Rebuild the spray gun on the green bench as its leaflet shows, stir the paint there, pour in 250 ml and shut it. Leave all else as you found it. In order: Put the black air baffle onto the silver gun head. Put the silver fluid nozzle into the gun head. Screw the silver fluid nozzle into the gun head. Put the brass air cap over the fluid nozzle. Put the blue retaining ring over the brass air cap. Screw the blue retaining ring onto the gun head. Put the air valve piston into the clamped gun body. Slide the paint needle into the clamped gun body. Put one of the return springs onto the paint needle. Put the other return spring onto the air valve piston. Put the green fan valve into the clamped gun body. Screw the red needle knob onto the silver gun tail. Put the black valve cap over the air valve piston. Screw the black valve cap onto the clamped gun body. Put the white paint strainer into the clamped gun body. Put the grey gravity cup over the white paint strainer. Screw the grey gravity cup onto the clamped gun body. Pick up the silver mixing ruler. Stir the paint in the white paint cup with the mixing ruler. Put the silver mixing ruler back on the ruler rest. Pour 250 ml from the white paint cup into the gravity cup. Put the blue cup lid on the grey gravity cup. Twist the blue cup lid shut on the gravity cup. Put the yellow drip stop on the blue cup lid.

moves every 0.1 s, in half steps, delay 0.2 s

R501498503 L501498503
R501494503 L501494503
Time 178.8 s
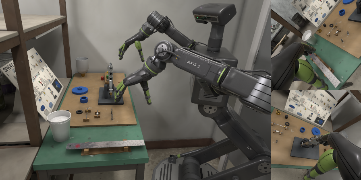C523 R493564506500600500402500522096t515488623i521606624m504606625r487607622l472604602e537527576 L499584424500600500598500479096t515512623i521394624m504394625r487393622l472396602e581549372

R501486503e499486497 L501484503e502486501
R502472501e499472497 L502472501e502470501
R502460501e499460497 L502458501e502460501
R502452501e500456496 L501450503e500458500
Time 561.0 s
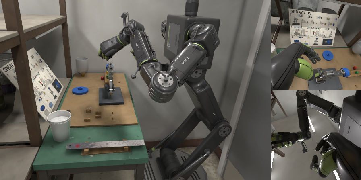C523 R497557522442430459565490425005t518533606i518562608m507544574r490540566l479539559e575602596 L466559498490571570596488525017t515469625i524437625m506437626r490460566l479461559e523565413

Lt500505501i500494502m500504497
Lt500517502i498480503m499515485
Lt500532501i497467501m499520467
Lt500536498i493466497m499512460
Lt500526496i494478495m501504467
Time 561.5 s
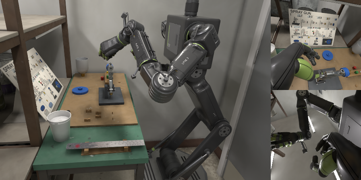C523 R497557522442430458565490425005t518533606i518562608m507544574r490540566l479539559e575602596 L466559498490570570596488525029t515480626i523423628m506448615r490460566l479461559e523565413

Li494490497
Lm501500493
hold
hold
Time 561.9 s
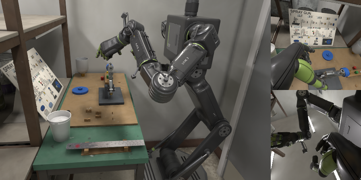C523 R497557522442430458565490425005t518533606i518562608m507544574r490540566l479539559e575602596 L466559498490570570596488525070t515511623i516395624m506457576r490460566l479461559e523565413

hold
B497493493
B490481479
B482468463
B476458452
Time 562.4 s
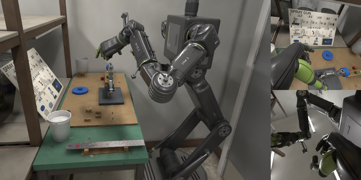C523 R497557523442430459565490425005t518533606i518562608m507544574r490540566l479539559e576602597 L466559499491570571596488525072t515512623i515394623m506456574r490460566l479461559e523565415

B473452445
B472451444
B474455448
L499500488 B479464458
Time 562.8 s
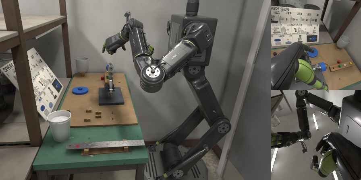C523 R504557552437430467554490417005t518533606i518562608m507544574r490540566l479539559e593602613 L471559532500570571599488511072t515512623i515394623m506456574r490460566l479461559e515565440

B486476471
B494489486
hold
hold
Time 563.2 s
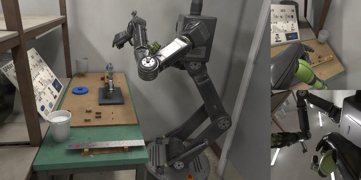C523 R516557578433430475543490411005t517533606i518562608m507544574r490540566l479539559e610603627 L480559563509571570599489499072t515512623i515394623m506456574r490460566l479461559e512565464

hold
hold
hold
hold
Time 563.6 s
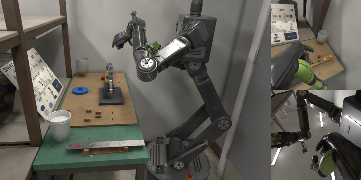C523 R515557577433430475543490410005t518533606i518562608m507544574r490540566l479539559e611602627 L479559562510570571599488498072t515512623i515394623m506456574r490460566l479461559e512565465

hold
hold
hold
hold
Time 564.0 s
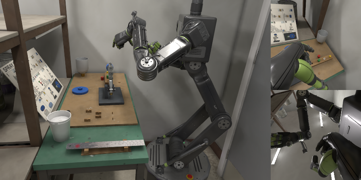C523 R516557578433430476543490410005t518533606i518562608m507544574r490540566l479539559e611602627 L480559563509570570599488498072t515512623i515394623m506456574r490460566l479461559e512565465

hold
hold
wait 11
L495510506494504504500t500488501i500512502
L486524515485510508500t500483501i500518502
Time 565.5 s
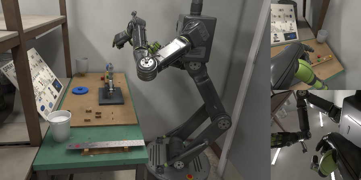C523 R516557578433430476543490410005t518533606i518562608m507544574r490540566l479539559e611602627 L479559563510570570599488498072t515512623i515394623m506456574r490460566l479461559e511565465

L477540529476516513500t500485501i500516501
L469552540471520514500t500488500i500512500
L464566556466526519500t500486500i500512500
L458576566461532521500t500487500i500512500
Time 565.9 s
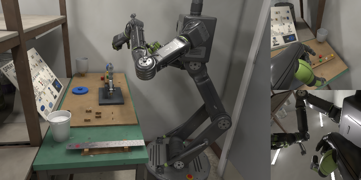C523 R516557577433430476543490410005t518533606i518562608m507544574r490540566l479539559e611602627 L476565565510578562599493493048t515497624i515411625m506456574r490460566l479461559e509564469

L459580569458534522500t500489500i500512500
L458580566458536522500t500491500i500505500
L459578560461536521500t500499500i500505500
L462572550464534518500t500498500
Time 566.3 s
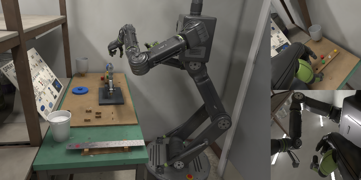C523 R515557578433430476543490410005t518533606i518562608m507544574r490540566l479539559e611602627 L467581577509593536596502471026t515482624i515425625m506457574r490460566l479461559e503563483

L468562538471528514500i500504500
L472550529479522510500t501494499i501507499m500500497r500500497l500500498
L479538521488514507500t500498500i500502500m499500500r499500500l500501500
L485528513493508505500i500498500m500500501r500500501l500500501
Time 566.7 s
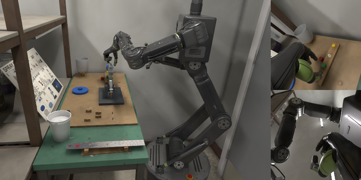C523 R515557578433430476543490410005t518533606i518562608m507544574r490540566l479539559e611602627 L458597587503600508585502448020t515478625i515430625m506457574r490460566l479461559e499561497

L493514505496504503500
hold
hold
hold
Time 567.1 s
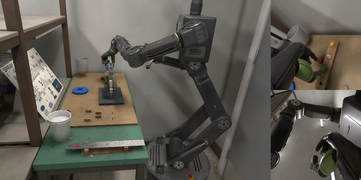C523 R515557578433430476543490410005t518533606i518562608m507544574r490540566l479539559e611602627 L454604590500600501581501441017t515476624i515431625m506457574r490460566l479461560e499561503

hold
hold
hold
L504498497
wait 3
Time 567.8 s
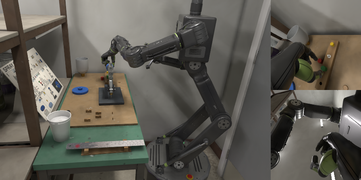C523 R515557578433430476543490410005t518533606i518562608m507544574r490540566l479539559e611602627 L454604590500600501581501441018t515476624i515430625m506457574r490460567l479461560e499562503

L496512496e498498499
L492526494498498499500
L488538492
L490544493498498499500
L496544496
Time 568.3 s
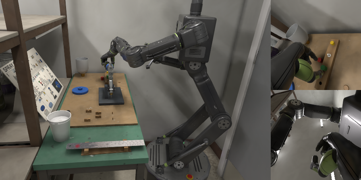C523 R516557578433430476543490410005t518533606i518562608m507544574r490540566l479539559e611603627 L453606589500600501581501442018t515476624i515430625m506457574r490460567l479461560e499562503

L501536498
L503528499
L501518498
L501510498
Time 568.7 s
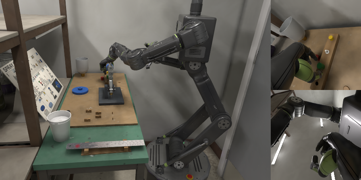C523 R515557578433430476543490410005t518533606i518562608m507544574r490540566l479539559e611603627 L452615588501600500582499443018t515476624i515430625m506457574r490460567l479461560e500566504

hold
hold
hold
Lt500495500i500504500
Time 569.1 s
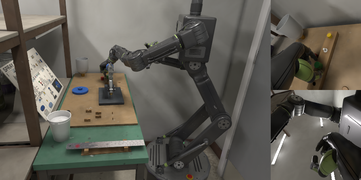C523 R515557578433430476543490410005t518533606i518562608m507544574r490540566l479539559e611603627 L452619588500600500582500443018t515476624i515430625m506457574r490460567l479461560e501567504

hold
Lt500495500i500504500
Lt500495500i500505500
Lt500496500
Lt500495500i500505500
Lt500499500i500501500
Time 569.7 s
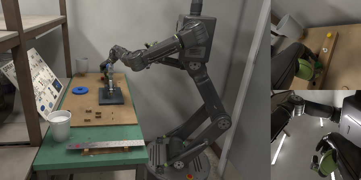C523 R515557578433430476543490410005t518533606i518562608m507544574r490540566l479539559e611603627 L452619588500600500582500443009t515470625i516435625m506457574r490460567l479461560e501567504

Lt500491497i501509497m500500499r500500498l500500499
Lt502483494i503517494m500500497r500500497l501500497
Lt503478491i504522491
Lt502479492m500500497r500500497l501499497
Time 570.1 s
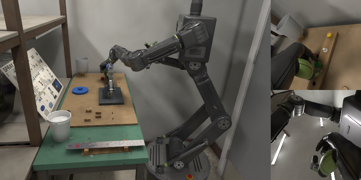C523 R515557578433430476543490410005t518533606i518562608m507544574r490540566l479539559e611603627 L452619588500600500582500443005t515468624i515438625m506457574r490459565l478461559e501567504

Lt502479492i503522491m500500497r500500497
L503486499m500500497l500500498
L503468499t504479492m500500497r500500497l500500498
L496448494505498498500
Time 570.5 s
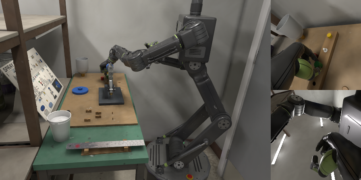C523 R515557578433430476543490410005t518533606i518562608m507544574r490540566l479539559e611603627 L452619588500600500582499443004t514466624i517439625m507456570r490460562l479460556e501567504

L490432484516492495500m500500497r500500497l500499498
L479422465529486490500e494482448
L464416442540480486500m500500497r499499498l500499498e501486427
L453418423546476485500e509492418
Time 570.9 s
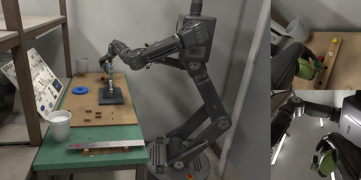C523 R515557578433430476543490410005t518533606i518562608m507544574r490540566l479539559e611603627 L450608587503600508584502446004t514466624i516439625m507456566r491460559l479459553e500564501

L451424413547474481500
L453432405547474481500t504479492m500499498r500499499l500499499
L456442400549474482500
L462454392549474482500
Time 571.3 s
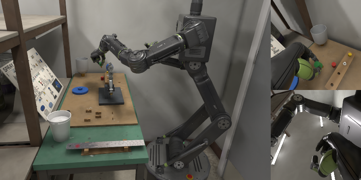C523 R515557578433430476543490410005t518533606i518562608m507544574r490540566l479539559e611602627 L441590572510591541593506464004t514466624i516439625m507456564r490459557l478459552e502562484

L467464386549474482500r500499499
L479476380548474484500e554518426
L491486378548474484500e563520426
L508496379548476484500e572524431
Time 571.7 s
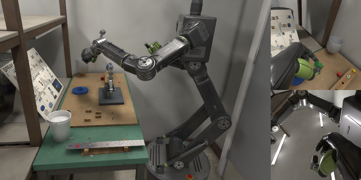C523 R515557578433430476543490410005t518533606i518562608m507544574r490540566l479539559e611602627 L433580549510568572599503484004t515466624i516439625m507455563r490458556l478458551e510565468

L525504381546478485500
L542512384540480486500
L556516392536482486500
L568516400533482487500
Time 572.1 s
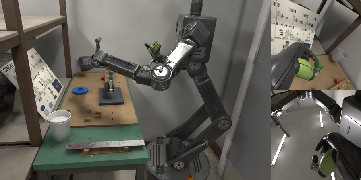C523 R515557577433430475543490410005t518533606i518562608m507544574r490540566l479539559e611603627 L434579527502543590600495500004t515466624i516439625m507455562r490457556l478458551e526570453

L579512408529484490500t505479492
L587508418527488491500
L592504432524490492500
L586500449521490493500
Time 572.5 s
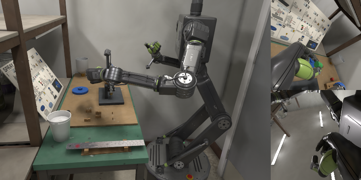C523 R516557577433430475543490410005t518533606i518562608m507544574r490540566l479539559e611603627 L449582502491517598598483512004t515466624i516439625m507455562r490457556l478458551e548572441

L574494467518492495500
L554492491513494495500
L530494517511496496500e531498500
L511496523
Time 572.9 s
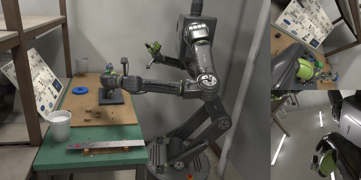C523 R516557577433430475543490410005t518533606i518562608m507544574r490540566l479539559e611603627 L465581493485505599596477516004t516466624i516439625m507455562r490457556l478458551e570572437

L502498514
hold
hold
hold
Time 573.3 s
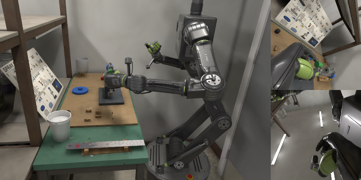C523 R516557577433430476543490410005t518533606i518562608m507544574r490540566l479539559e611602627 L468580495483500598595475517004t516466624i516439625m507455562r490457556l478458551e574571436

hold
hold
L497500505
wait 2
L501498503
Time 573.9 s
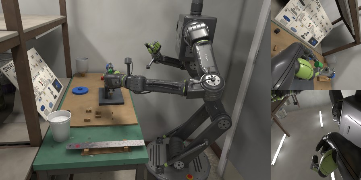C523 R516557577433430476543490410005t518533606i518562608m507544574r490540566l479539559e611602627 L468580496483500599595475517004t516466624i516439625m507455562r490457556l478458551e574571437

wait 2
L501500507502500501500
L501502512504500500500
L503502513506500501500
L503502513506500501500
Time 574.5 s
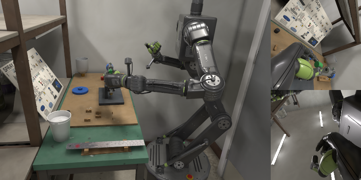C523 R516557577433430476543490410005t518533606i518562608m507544574r490540566l479539559e611602627 L468580496483500599595475516004t516466624i516439625m507455562r490457556l478458551e574572437

L502502514504502500500
L500502513504502502500
L501502512
L500500513
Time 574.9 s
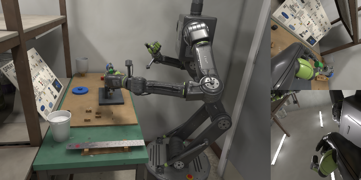C523 R516557577433430476543490410005t518533606i518562608m507544574r490540566l479539559e611602627 L469581499483495599596474515004t516466624i516439625m507455562r490457556l478458551e574575439

L500498513501500498500
L498498513
L498500513500500500500
L498500513
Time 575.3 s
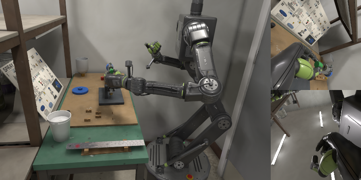C523 R516557577433430476543490410005t518533606i518562608m507544574r490540566l479539559e611602627 L469581501484494598596475514004t516466624i516439625m507455562r490457556l478458551e574576440

L499498511
L498498508
L498498508
L498498508
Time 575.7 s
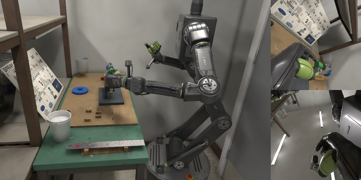C523 R516557577433430476543490410005t518533606i518562608m507544574r490540566l479539559e611602627 L469581503484494598596475514004t516466624i516439625m507455562r490457556l478458551e573577440

L498498508
L498498508
L498498508
L500498509
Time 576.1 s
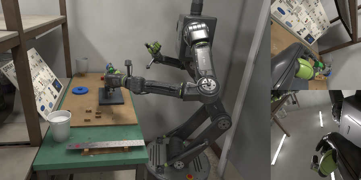C523 R516557577433430476543490410005t518533606i518562608m507544574r490540566l479539559e611602627 L468581504484494598596475514004t516466624i516439625m507455562r490457556l478458551e572577440

L500498509
L501498503
hold
hold
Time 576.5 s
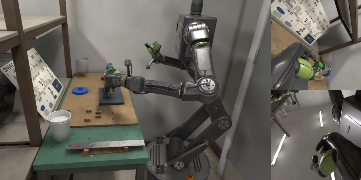C523 R516557577433430476543490410005t518533606i518562608m507544574r490540566l479539559e611602627 L468581505484494598596475514004t516466624i516439625m507455562r490457556l478458551e572577440

hold
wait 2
L501498503499500502500t503476491i504525490
L501498507498500513500t504468486i506532484
L501498512497500523500t504467485i506533483
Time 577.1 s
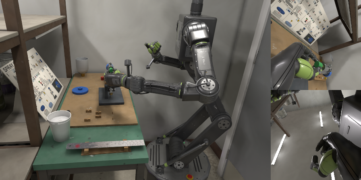C523 R516557577433430476543490410005t518533606i518562608m507544574r490540566l479539559e611602627 L468581505484494598596475514004t516466624i516439625m507455562r490457556l478458551e572577440

L499498515497500519500t505467484i507534482
L499498515
L500496513501502489500
L499496511503502475500
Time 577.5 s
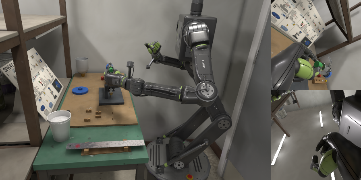C523 R516557577433430476543490410005t518533606i518562608m507544574r490540566l479539559e611602627 L468581506484494598598486515004t516466624i516439625m507455562r490457556l478458551e573583446

L499496511504500469500
L501496512506500470500
L501496512503500479500
L498496513
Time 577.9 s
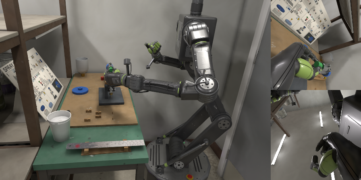C523 R516557577433430476543490410005t518533606i518562608m507544574r490540566l479539559e611602627 L468581507483494598594469514004t516466624i515439625m507455562r490457556l478458551e571575439

L498496513497502510500
L500498513497502525500
L500500513496500531500
L500498513494500530500
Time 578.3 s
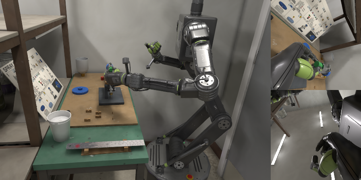C523 R516556577433430476543490410005t518533606i518562608m507544574r490540566l479539559e611602627 L468581507483494598594469514003t516465624i515439625m507455562r490457556l478458551e569571436

L499498515497500521500
hold
L500498513503502490500
L499496515503502475500t503467484
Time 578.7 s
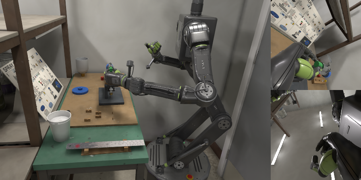C523 R516556577433430476543490410005t518533606i518562608m507544574r490540566l479539559e611602627 L468581508484494598598486516003t516466624i515439625m507455562r490457556l478458551e572584446

L499496515504502469500
L499496515504502469500
L499496515503502479500
hold
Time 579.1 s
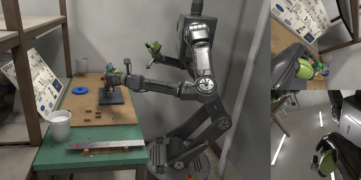C523 R516556577433430475543491410005t518533606i518562608m507544574r490540566l479539559e611602627 L468581508483494598595472515003t515465624i515439625m507455562r490457556l478458551e570576439

L500498513501500498500
hold
Lt508467485
hold
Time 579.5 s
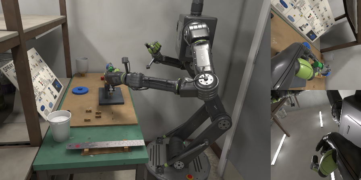C523 R516556577433430476543490410005t518533606i518562608m507544574r490540566l479539559e611602627 L468581508482494598592464514003t513465624i515439625m507455562r490457556l478458551e568570436

L499498515497502510500
L501500516496502522500
L501500516497500519500
L500498518
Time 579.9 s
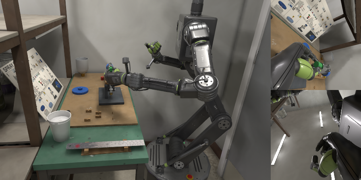C523 R516556577433430476543490410005t518533606i518562608m507544574r490540566l479539559e611602627 L467581508483494598594469514004t514466624i516439625m507455562r490457556l478458551e569572437

L498496517501502489500
L498496517503502475500
L498496517504502469500
L498496513506502470500
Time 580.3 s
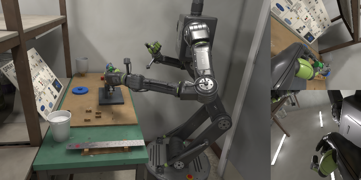C523 R516556577433430476543490410005t518533606i518562608m507544574r490540566l479539559e611602627 L467581509483494598594469514004t515466624i516439625m507455562r490457556l478458551e570575439

L500496513503500479500
L499498515
L499498515497502510500
L499498515497502523500t509466484i507533484
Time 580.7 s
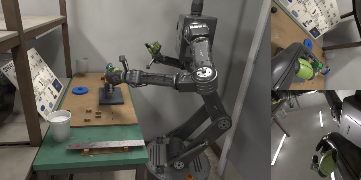C523 R516556577433430475543491410005t518533606i518562608m507544574r490540566l479539559e611602627 L467581509482494598587453514004t513466624i516440625m507455562r490457556l478458551e565563432

L500498513497500519500
L500498513
hold
hold
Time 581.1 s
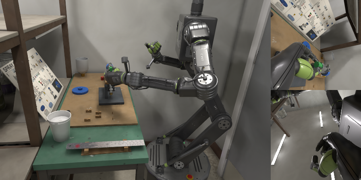C523 R516556577433430476543490410005t518533606i518562608m507544574r490540566l479539559e611602627 L467581509482494598592463514004t515466624i516439625m507455562r490457556l478458551e567570436

L502498505t504480493i504519493
L504498493t500498500i500502500
L505498476t500502500i499499500
L507494459499500502500t499504499i498497499
L501480453488504507500t500510499i500492499m500500502r500501502l500501501
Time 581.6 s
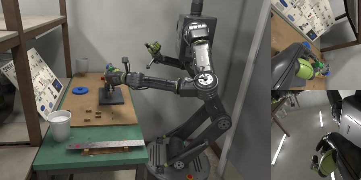C523 R516557578433430476543490410005t518533606i518562608m507544574r490540566l479539559e611602627 L468581509483494598592463514005t515467624i517438626m507455562r490457556l478458551e568570436

L491460469475508514500t500510500i500492500m500501505r500501504l500502503
L476440513468512520500t500506500m500501509l501502506
L464432554464514523500m500501507r500501506l500501504e426440479
L459434574464514523500m499500506l500500502e418462495
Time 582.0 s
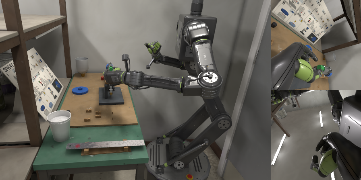C523 R516556577433430476543490410005t518533606i518562608m507544574r490540566l479539559e611602627 L468577501486502599594469514017t515476624i515431625m507456565r490458558l478459552e570567434

L460442576466512519500t500500501m499500502r500501505l500500502e419498516
L464448578466512519500m500500502r500500502e416528534
L462454586463516520500r500500502e401534551
L458456602459520524500l501500501
